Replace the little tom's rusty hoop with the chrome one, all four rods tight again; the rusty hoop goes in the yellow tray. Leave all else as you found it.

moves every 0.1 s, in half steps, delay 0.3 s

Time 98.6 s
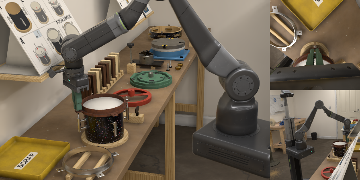C521 R444660625500600500435500576004e519549612

hold
hold
R503498500
hold
R504498502500508500500
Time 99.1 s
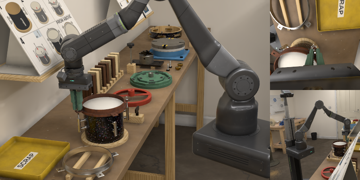C521 R444660625501600500404501529010e518549612

R503498500500544500500
R503498500500582500500
R503498500501602502500
R503498500501606502500
R503498500500606500500
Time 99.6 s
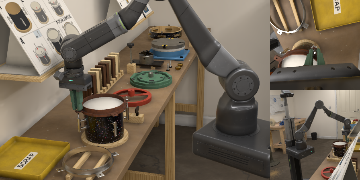C521 R444660625501600500413501550010e519549612

R503498500498604501500
R503498500500604500500
R503498500500606500500
R501498502500606500500
R503498500500606500500
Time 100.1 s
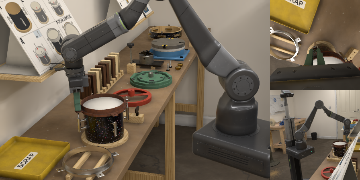C521 R444660625500600500492500600010e519548612

R503498500500606500500
R503498500500606500500
R503498500500606500500
R503498500501606502500
R503498500501604502500
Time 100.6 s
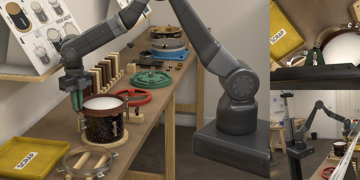C521 R444660625500600500579500562010e519549612

R503498500498598501500
R503498500498562501500
R503498500500522500500
hold
R503498500500500500490
